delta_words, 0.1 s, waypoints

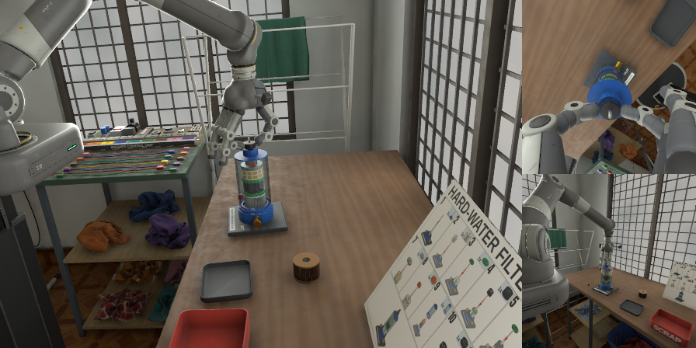R -57 377 1108, 0 100 0, -85 0 -52, 31, tips 0 -27 157, 30 94 176, 0 28 160, -30 95 176. Base. Camera 1437, -3 38 92, 100 8 0

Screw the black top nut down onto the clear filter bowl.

R left 1 near 1 ccw 29 open 1t500500500i500500500m500499500r500500500 B500500500
